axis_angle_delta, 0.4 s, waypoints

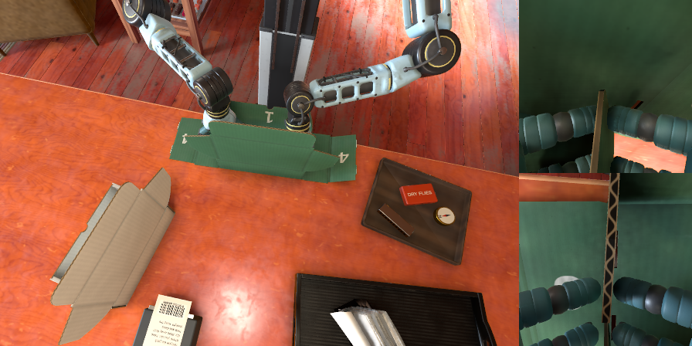R 440 -106 28, 0 0 -100, -8 100 0, 7, tips 19 -10 109, 19 13 109, -19 12 109, -19 -13 109. L 488 126 11, 44 18 -88, -43 90 -3, 0, tips 19 7 107, 19 -7 107, -19 -5 107, -19 10 102. Base. Camera 826 76 744, -38 -7 -92, -22 98 2

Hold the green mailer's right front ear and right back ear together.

right position: 0.1 0.0 0.0; gripper: 0.0; thumb: 0.0 0.4 0.0; index: 0.0 -0.5 0.0; middle: 0.0 -0.8 0.0; ring: 0.0 0.8 0.0
left position: 0.1 0.2 -0.4; rotation: 0.10 0.93 0.35 0.3; gripper: 0.0; thumb: 0.0 -0.4 -0.2; index: 0.0 0.8 -0.5; middle: 0.0 0.2 0.0; ring: 0.0 0.0 0.1
